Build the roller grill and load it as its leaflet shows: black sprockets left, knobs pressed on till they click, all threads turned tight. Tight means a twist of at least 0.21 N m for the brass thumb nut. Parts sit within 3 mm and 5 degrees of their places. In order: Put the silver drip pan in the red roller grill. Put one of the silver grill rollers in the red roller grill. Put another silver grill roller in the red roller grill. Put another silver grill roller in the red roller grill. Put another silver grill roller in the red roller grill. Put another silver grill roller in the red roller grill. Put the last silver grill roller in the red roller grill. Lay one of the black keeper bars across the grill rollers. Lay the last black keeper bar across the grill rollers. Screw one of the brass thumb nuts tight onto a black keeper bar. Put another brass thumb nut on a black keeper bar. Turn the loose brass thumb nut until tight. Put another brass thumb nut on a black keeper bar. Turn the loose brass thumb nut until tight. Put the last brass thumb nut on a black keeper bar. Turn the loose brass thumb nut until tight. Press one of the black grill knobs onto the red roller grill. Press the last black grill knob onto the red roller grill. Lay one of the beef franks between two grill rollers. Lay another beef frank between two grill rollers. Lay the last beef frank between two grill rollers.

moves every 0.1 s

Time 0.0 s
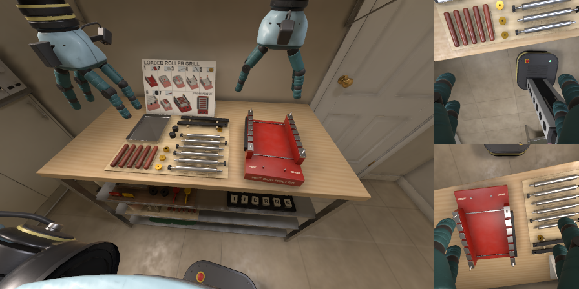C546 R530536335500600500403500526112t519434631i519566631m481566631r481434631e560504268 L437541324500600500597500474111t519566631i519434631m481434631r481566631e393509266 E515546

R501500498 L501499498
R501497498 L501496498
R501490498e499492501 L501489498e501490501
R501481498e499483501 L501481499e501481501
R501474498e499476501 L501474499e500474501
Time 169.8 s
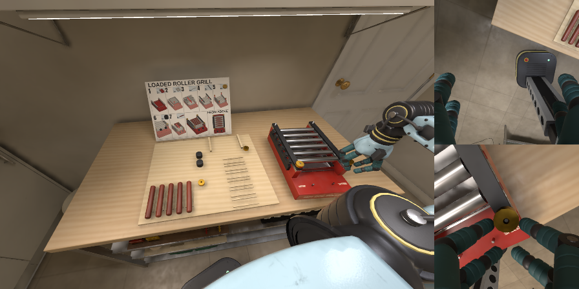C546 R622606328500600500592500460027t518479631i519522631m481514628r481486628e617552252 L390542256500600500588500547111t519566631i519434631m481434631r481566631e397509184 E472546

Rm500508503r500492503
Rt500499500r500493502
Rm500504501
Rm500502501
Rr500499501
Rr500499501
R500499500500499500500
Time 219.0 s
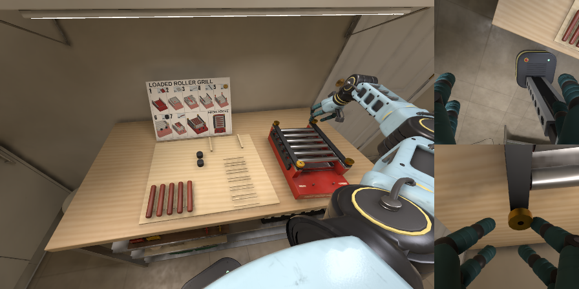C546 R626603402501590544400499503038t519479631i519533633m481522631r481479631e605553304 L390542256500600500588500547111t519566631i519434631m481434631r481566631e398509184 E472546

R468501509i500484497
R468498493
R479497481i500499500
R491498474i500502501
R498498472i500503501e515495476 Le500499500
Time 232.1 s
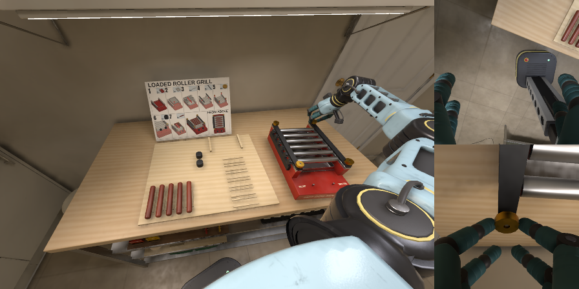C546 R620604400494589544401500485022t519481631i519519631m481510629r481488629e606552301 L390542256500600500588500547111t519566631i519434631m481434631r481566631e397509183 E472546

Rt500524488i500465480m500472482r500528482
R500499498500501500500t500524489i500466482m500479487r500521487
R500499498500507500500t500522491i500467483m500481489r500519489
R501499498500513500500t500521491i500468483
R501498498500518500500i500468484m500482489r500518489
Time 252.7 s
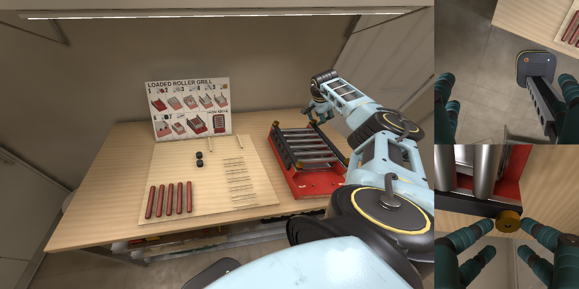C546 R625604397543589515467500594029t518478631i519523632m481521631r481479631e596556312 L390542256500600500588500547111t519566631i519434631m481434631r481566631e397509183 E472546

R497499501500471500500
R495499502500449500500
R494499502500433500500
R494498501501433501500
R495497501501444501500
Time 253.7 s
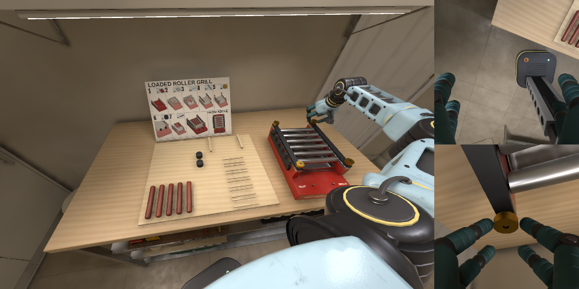C546 R621604400509589545402500519029t518478631i519523632m481522631r481478631e608551299 L390542256500600500588500547111t519566631i519434631m481434631r481566631e397509183 E472546

R500499498
Rt500504500i500494499m500496500r500504500
R500499498
R500499498i500494499m500496500r500504500
Rt500499500i500500499m500496500r500504500
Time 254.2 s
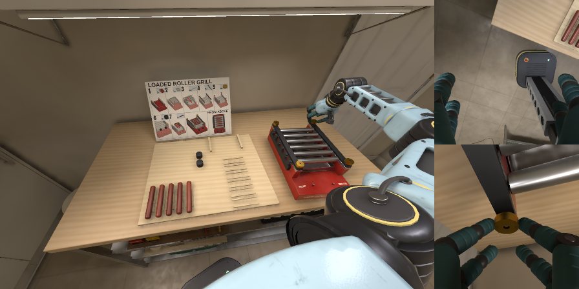C546 R621604400509589545402500519024t518480631i519520631m481518631r481482631e608551299 L390542256500600500588500547111t519566631i519434631m481434631r481566631e397509183 E472546

Rt500501500i500497499m500499500r500501500
Rt500511496i500482493m500485494r500515494
Rt500520492i500469485m500473486r500527486
Rt500524488i500463478m500468480r500532480
R500498498500502500500t500523489i500464480m500478486r500522486
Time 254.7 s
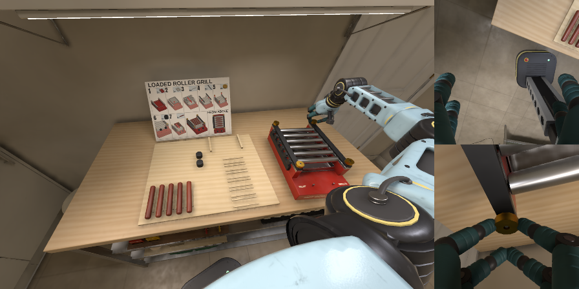C546 R621605400509589545402500519020t518482630i519518630m481505626r481495626e608551299 L390542256500600500588500547111t519566631i519434631m481434631r481566631e397509183 E472546

R500498498500507500500m500479487r500521487
R501498498500512500500
R501498498500515500500r500520488
R501498498500516500500
R501498498500517500500
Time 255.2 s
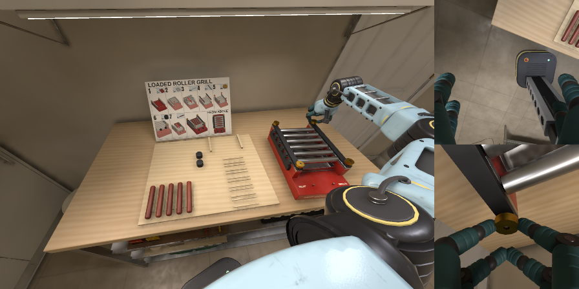C546 R622605399516589542407500536021t517482630i519518630m481505626r481495626e607551299 L390542256500600500588500547111t519566631i519434631m481434631r481566631e397509183 E472546

R501498498500516500500t501523490i500465481m500480488
hold
R501498498500506500500t502522490i500466482m500481488r500519488
Rm500482489r500518489
Rt502522490i499467483
Ri499467483
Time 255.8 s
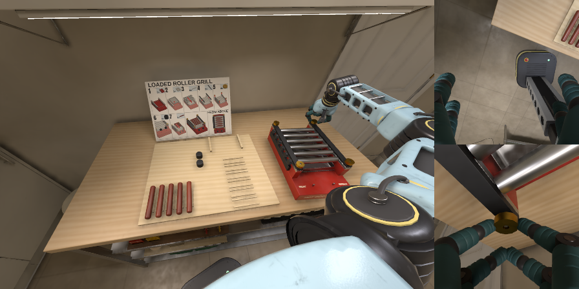C546 R622605399521589540411500546021t518481630i519518630m481505626r481495626e607552300 L390542256500600500588500547111t519566631i519434631m481434631r481566631e397509183 E472546

Rt501515495i499478491m500488494r500512494
Rt500503499i500494499m500497499r500503499
R500499497500500500500t500498500i500501500m500501500r500499500
R500499497500499500500t500496500i500503500m500503500r500497500
R500499497500498500500t500493500i500506500m500509501r500491501
R500499498500498500500t501492500i500507499m500515502r500486502
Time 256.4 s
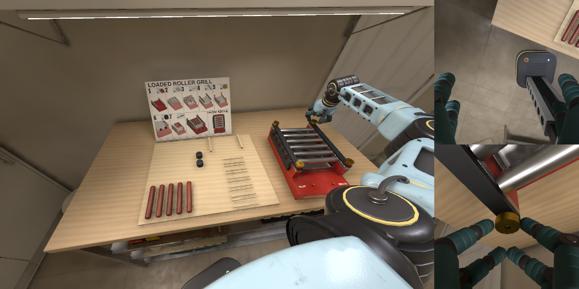C546 R623604399520589541411500546030t517477631i519523631m481509627r481491627e607552300 L390542256500600500588500547111t519566631i519434631m481434631r481566631e397509183 E472546

R499496499t501496500i500507499m500515503r500485503
R499485500500500500500i500502500m500512503r500488503
R494476498499499500500m500508502r500492502
R479473491498491501500
R461479484497481501500
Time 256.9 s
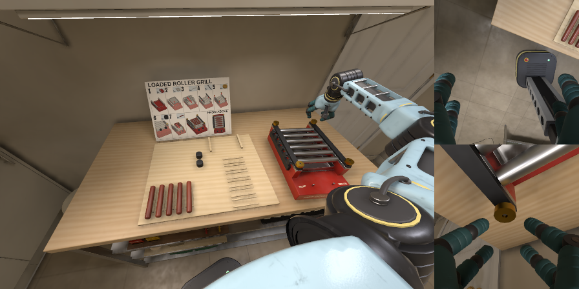C546 R620598399519590540409500543038t518473631i519527631m481525631r481475631e607551300 L390542256500600500588500547111t519566631i519434631m481434631r481566631e397509183 E472546

R443488477495469501500
R432497473494462501500r500499500
R427504471492458501500
R425507471492458501500
R424509471492458500500
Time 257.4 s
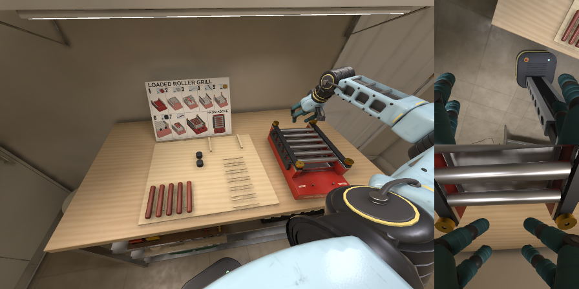C546 R592597389498593537400501492038t518473631i519527631m481526631r481474631e611547294 L390542256500600500588500547111t519566631i519434631m481434631r481566631e397509183 E472546

R424509471492458499500
R424510471493458498500
R424510471493458498500
R424511471494458497500
R423512471494459496500
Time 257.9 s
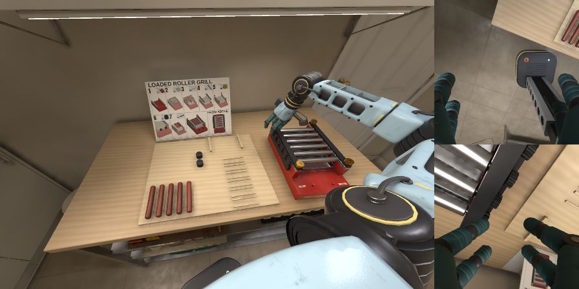C546 R560601377484596521423501436038t518473631i519527631m481526631r481474631e608550299 L390542256500600500588500547111t519566631i519434631m481434631r481566631e397509183 E472546

R423512471495459495500e477518533
R423512471495459495500e470517536
R424512471497459495500
R424512471497459494500
R425512471499458494500
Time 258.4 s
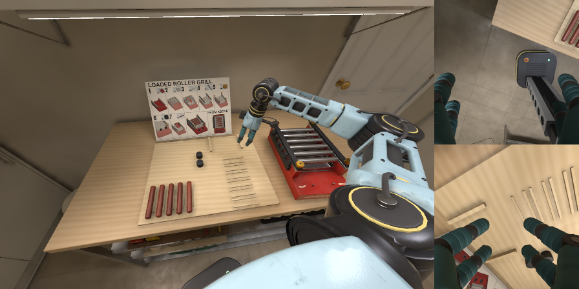C546 R527607364485599504475500403038t518473631i519527631m481526631r481474631e595558314 L390542256500600500588500547111t519566631i519434631m481434631r481566631e398509183 E472546

R425512471499458494500
R425512471501458494500
R425513471501458493500
R427513471503457494500
R433512473503459494500
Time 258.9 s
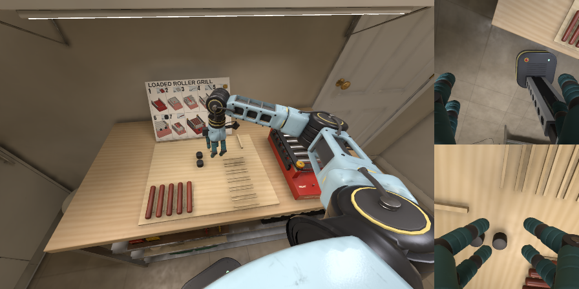C546 R495613352495600497537499407038t518473631i519527631m481526631r481474631e569565327 L390542256500600500588500547111t519566631i519434631m481434631r481566631e398509183 E472546

R445509478503465496500
R461506484503475497500
R479503491502486499500
hold
hold
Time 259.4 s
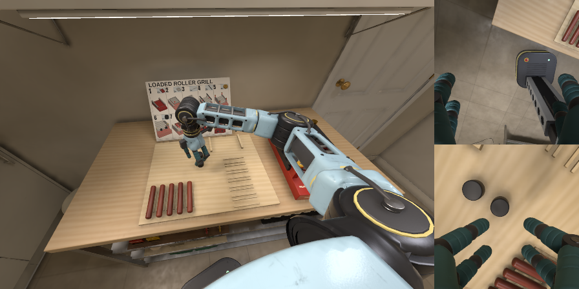C546 R479616346501600500568499426038t518473631i519527631m481526631r481474631e553566330 L390542256500600500588500547111t519566631i519434631m481434631r481566631e398509183 E472546

R502500499500500501500
hold
hold
R498511504t500499500i500501500m500502500r500499500
R495523507501499501500
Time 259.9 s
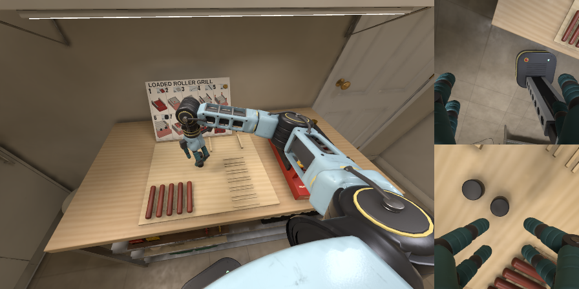C546 R479616346500600500568500426038t518473631i519527631m481526631r481474631e553567329 L390542256500600500588500547111t519566631i519434631m481434631r481566631e398509183 E472546

R495531507
R498532504r500499500
R501530501
R501525500
R501516499
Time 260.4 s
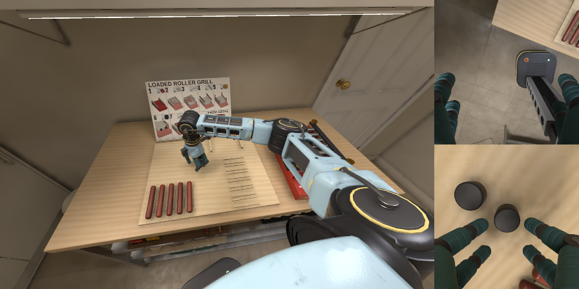C546 R477629348500600500568500427040t518472631i519528631m481528631r481473631e551572328 L390542256500600500588500547111t519566631i519434631m481434631r481566631e398509183 E472546

hold
hold
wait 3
R502500500
hold
hold
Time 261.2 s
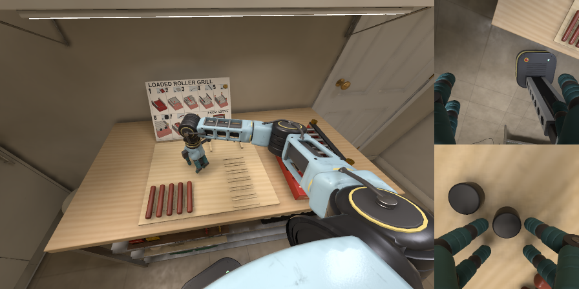C546 R477632348499600501568501427040t518472631i519528631m481528631r481473631e552572328 L390542256500600500588500547111t519566631i519434631m481434631r481566631e398509183 E472546

R501500500
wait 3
Rt500511500i500488500m500488500r500511500
hold
Rt500511500i500488500m500488500r500511500
Rt500503498i500493497m500495498r500504498
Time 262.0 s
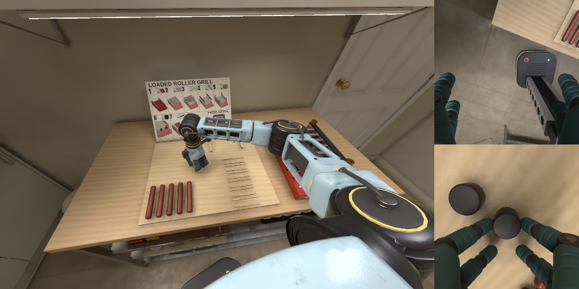C546 R477632349499600501568501427028t518479632i519522632m481518631r481482631e552572328 L390542256500600500588500547111t519566631i519434631m481434631r481566631e398509183 E472546

Rt500512494i500478490m500484492r500516492
Rt500521489i500465481m500474484r500527484
R501493500t500524489i500464480m500473484r500527484
R501483500t500525489i500463479m500481488r500520488e500490503
R509471498500503500500r500519490
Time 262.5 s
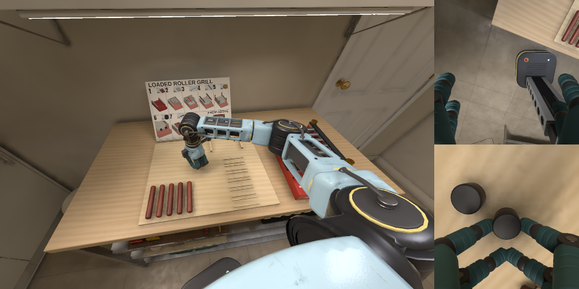C546 R477630348499600501568501427025t518480630i519521631m481505625r481495625e552571328 L390542256500600500588500547111t519566631i519434631m481434631r481566631e398509183 E472546

R522464495500508500500t500524490m500482489
R539462491499514500500
R555464488499520500500
R565467486499524500500
R571470484499527499500
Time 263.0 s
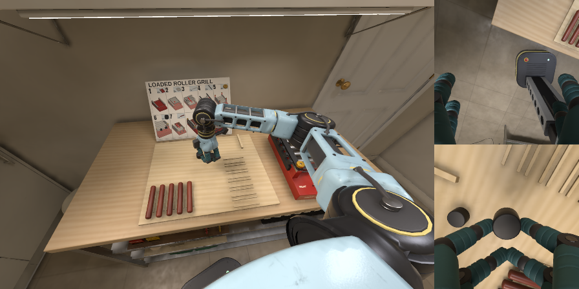C546 R494615345499600501551502414025t518480630i519521631m481506625r481495626e569565327 L390542256500600500588500547111t519566631i519434631m481434631r481566631e398509183 E472546

R572472484499527499500
R573474483499527499500
R573476483499527499500
R574478483498528499500
R574480483498528499500
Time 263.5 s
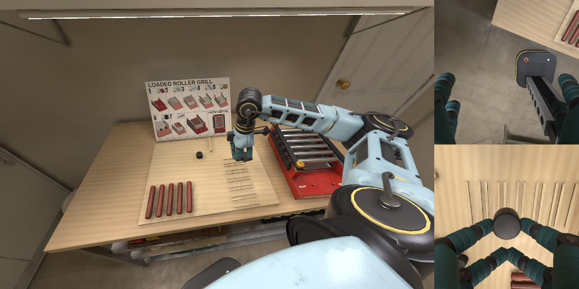C546 R524604338499600502513502401025t518480630i519521631m481506625r481495626e597556312 L390542256500600500588500547111t519566631i519434631m481434631r481566631e398509183 E472546

R575481483498528499500
R575483482499528499500
R575484482499528499500e535474426
R576487482499529499500e527478422
R576490482499529499500e518484423
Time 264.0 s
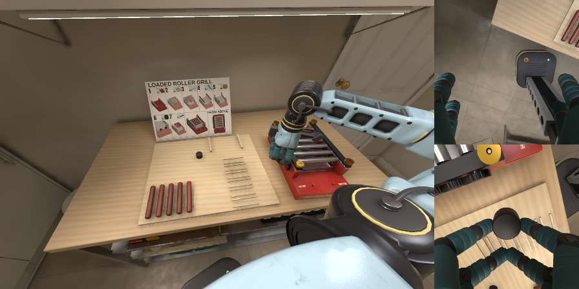C546 R556596331499600501472501404025t518480630i519521631m481506625r481495626e615545282 L390542256500600500588500547111t519566631i519434631m481434631r481566631e397509183 E472546

R575497482499530499500e510488427
R572505483499530499500
R560513485499526499500
R542520489499518499500
R523519494499510499500
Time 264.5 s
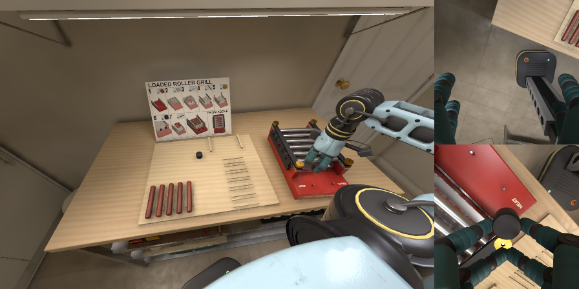C546 R583599325499600500437500423025t518480630i519521631m481506625r481495626e617540256 L390542256500600500588500547111t519566631i519434631m481434631r481566631e397509184 E472546

R510512497
R503505499
R501501499
hold
hold
R504508496
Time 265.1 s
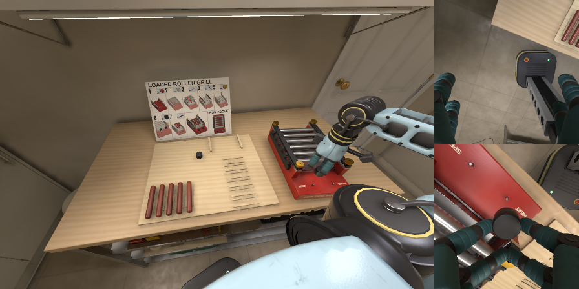C546 R586603324500600500434500425025t518480630i519521631m481506625r481495626e617540255 L390542256500600500588500547111t519566631i519434631m481434631r481566631e397509184 E472546

R507517494500500501500
R508525493
R506528494e500503497
R503528496
R501526498500500500500
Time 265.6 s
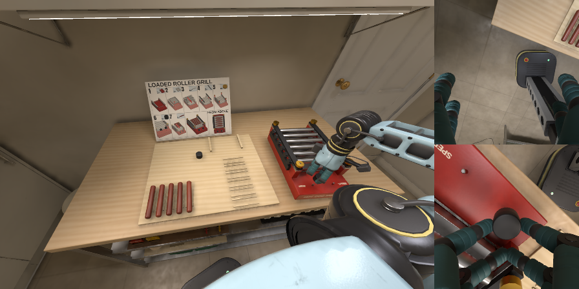C546 R588612322499600499434499425025t518480630i519521631m481506625r481495626e616540254 L390541256500600500588500547111t519566631i519434631m481434631r481566631e397509184 E472546

R500520499
R500515499
R500508499i499462478r500518488
hold
R500501499
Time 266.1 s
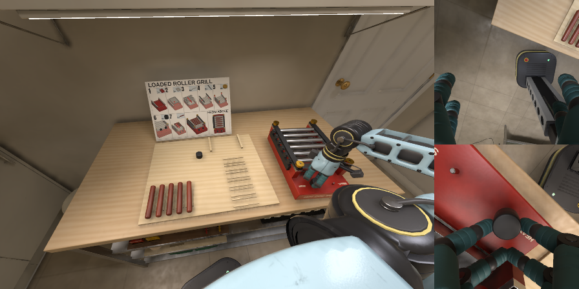C546 R588618322499600499434499425025t518480630i519521631m481506625r481495626e617540255 L390541256500600500588500547111t519566631i519434631m481434631r481566631e398509184 E472546

hold
hold
hold
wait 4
R499503499
R499506499
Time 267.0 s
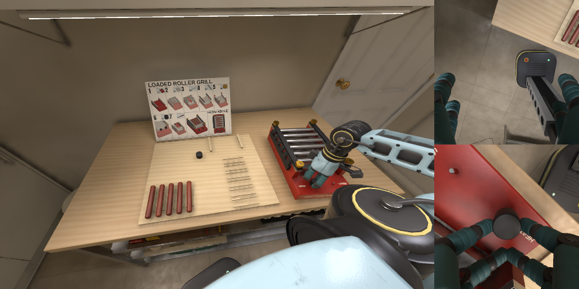C546 R588619322499600499434499425025t518480630i519521631m481506625r481495626e617540256 L390541256500600500588500547111t519566631i519434631m481434631r481566631e397509184 E472546

R500509499
R500509500
R500509500
R500510499
hold
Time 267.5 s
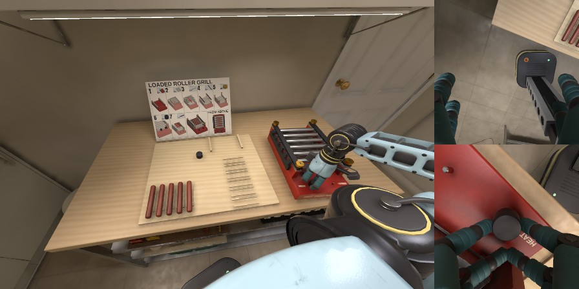C546 R588622322499600499434499425024t518480630i519520630m481506625r481495626e617540258 L390542256500600500588500547111t519566631i519434631m481434631r481566631e398509184 E472546

R501507500
hold
hold
R500502500
R500500500
R500498500t501523491i499464480
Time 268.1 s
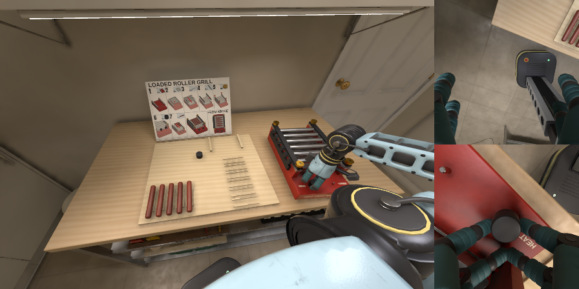C546 R588622322499600499434499425023t518480630i519519630m481506625r481495626e617540257 L390541256500600500588500547111t519566631i519434631m481434631r481566631e398509184 E472546

R500497500
hold
R500497499
hold
hold
R500498499t500518493i499471486m500485492r500514492
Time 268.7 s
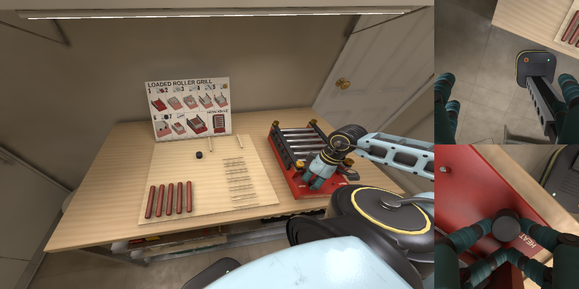C546 R588622322499600499434499425025t519479630i519520631m481506626r481495626e617540256 L390541256500600500588500547111t519566631i519434631m481434631r481566631e397509184 E472546

R500499499t500506499i500490497m500495498r500505498
Rt500499500i500501500m500501500r500499500
R500500499t500497500i500503500m500503500r500497500
R500500499t500495500i500505500m500504500r500495500
Rt500493500i500507500m500514503r500485503
R500498500m500516504r500483504
R500496500t500498500i500503500m500515504r500485504
R500488499r500490502e500503495
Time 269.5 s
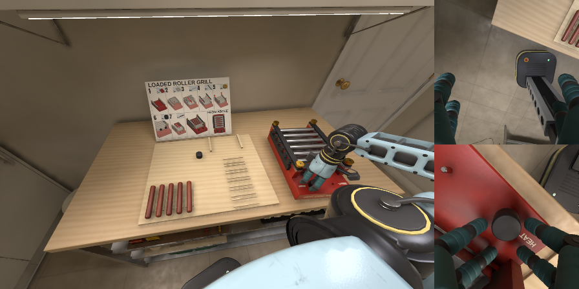C546 R588622322499600499434499425041t519471630i519528631m481522630r481478630e617540257 L390541256500600500588500547111t519566631i519434631m481434631r481566631e397509184 E472546

R499477499m500506501r500494501
R497461500t500501501m500503501
R492449503r500498501
R480441507e501501506
R467440512500499500500m500501500e503505523
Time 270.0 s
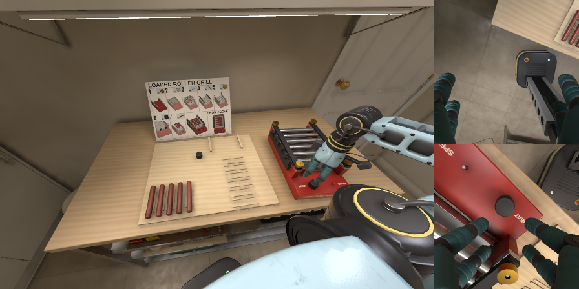C546 R585605323499600500434499425040t519472631i519528631m481527631r481472631e616540254 L390542256500600500588500547111t519566631i519434631m481434631r481566631e397509184 E472546

R453445518500498500500
R443454522500497500500
R435465525
R430473527500497501500
R427481527500497501500
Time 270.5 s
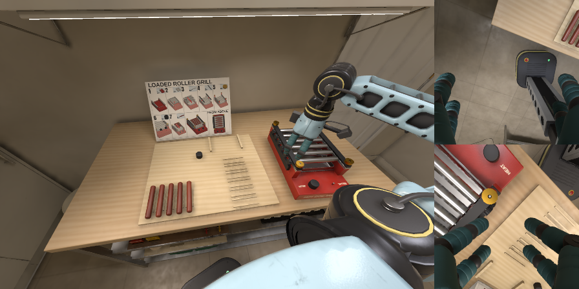C546 R562586333500600500436500423040t519472631i519528631m481528631r481472631e615543280 L390542256500600500588500547111t519566631i519434631m481434631r481566631e397509184 E472546

R425487528500497501500
R424494527500497501500
R424498527500497501500e443528574
R424503527501497501500e436522563
R424506527501497501500e435509552
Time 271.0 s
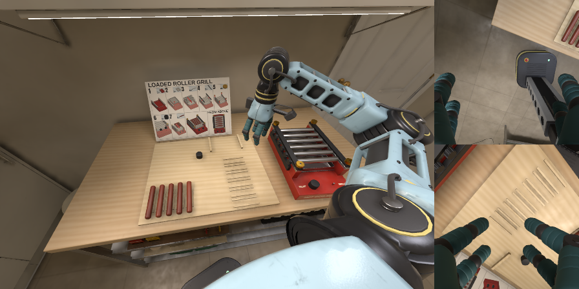C546 R530583345500600499440499420040t519472631i519528631m481528631r481472631e595555314 L390542256500600500588500547111t519566631i519434631m481434631r481566631e398509183 E472546

R425511527501497500500e436499542
R426515526502497500500e435496534
R428521526502497500500e434500527
R429526526502497501500
R432533525
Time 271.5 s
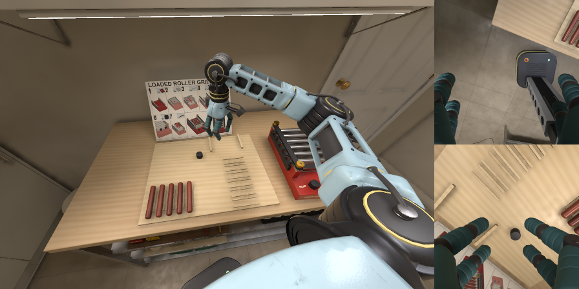C546 R499590357501600499443500418040t519472631i519528631m481528631r481472631e567555329 L390542256500600500588500547111t519566631i519434631m481434631r481566631e398509183 E472546

R436539524502498501500
R445547520502498501500
R455552516502497501500
R470549511
R483541506
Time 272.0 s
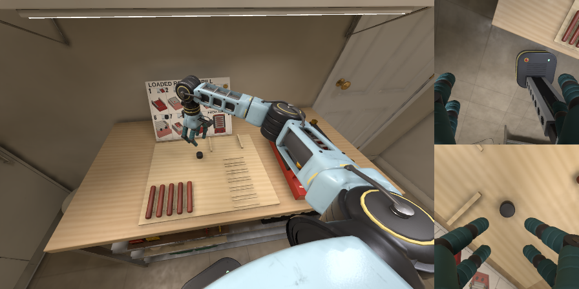C546 R477609366501600499446500416040t519472631i519528631m481528631r481472631e544561330 L390542256500600500588500547111t519566631i519434631m481434631r481566631e398509183 E472546

R494525502
R499513500502500501500
hold
hold
hold
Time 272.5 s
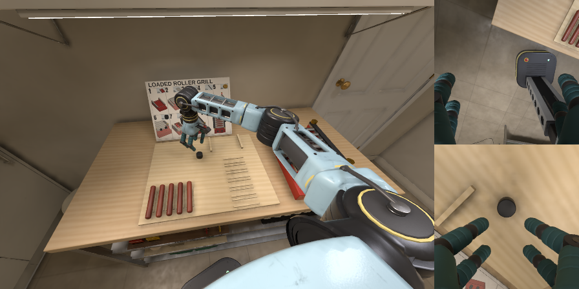C546 R475616366500600501446501416040t519472631i519528631m481528631r481472631e542563330 L390542256500600500588500547111t519566631i519434631m481434631r481566631e398509183 E472546

R501512500
R501524499
R501532499
R501531499
R501528499
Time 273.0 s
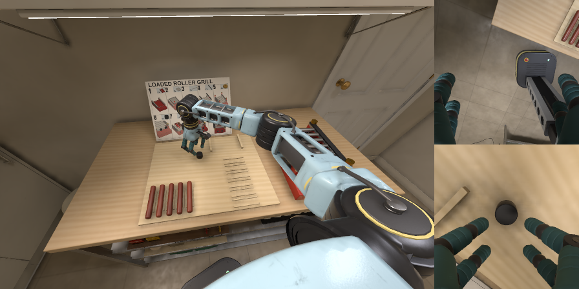C546 R475625367500600500447501415040t519472631i519528631m481528631r481472631e542567329 L390542256500600500588500547111t519566631i519434631m481434631r481566631e398509183 E472546

R502524499
R501515499
hold
R501501500
hold
hold
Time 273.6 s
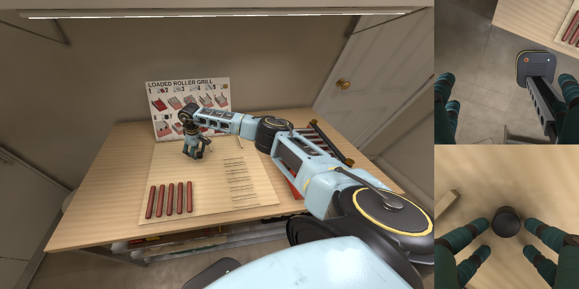C546 R475631367500600501446501416040t519472631i519528631m481528631r481472631e541569328 L390542256500600500588500547111t519566631i519434631m481434631r481566631e398509183 E472546

hold
hold
R502499499
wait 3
Rt500507500i500495500m500494500r500506500
Rt500513500i500488500m500488500r500512500
Rt500512500m500488500r500512500
